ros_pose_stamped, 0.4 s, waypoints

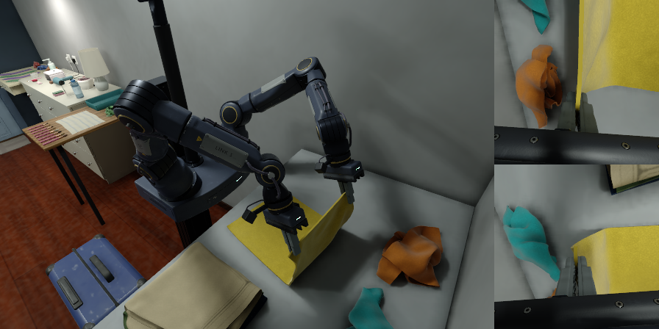R 580 -164 1020, 39 -9 -91, -89 19 -40, 3. L 615 90 1020, 39 -8 -92, -89 19 -40, 3. Base. Camera 798 -542 1600, -56 59 -58, 76 64 -8
right_pose: {position: {x: 0.5795, y: -0.1637, z: 1.0202}, orientation: {x: -0.615, y: 0.761, z: -0.161, w: 0.129}}
right_gripper: {position: 0.0032}
left_pose: {position: {x: 0.6146, y: 0.0895, z: 1.0203}, orientation: {x: -0.615, y: 0.761, z: -0.160, w: 0.131}}
left_gripper: {position: 0.0028}
base: {forward: 0.0000, left: 0.0000, turn_left: 0.000}

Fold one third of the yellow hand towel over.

right_pose: {position: {x: 0.5866, y: -0.1654, z: 1.0134}, orientation: {x: -0.620, y: 0.757, z: -0.160, w: 0.132}}
right_gripper: {position: 0.0051}
left_pose: {position: {x: 0.6216, y: 0.0889, z: 1.0135}, orientation: {x: -0.614, y: 0.762, z: -0.160, w: 0.132}}
left_gripper: {position: 0.0000}
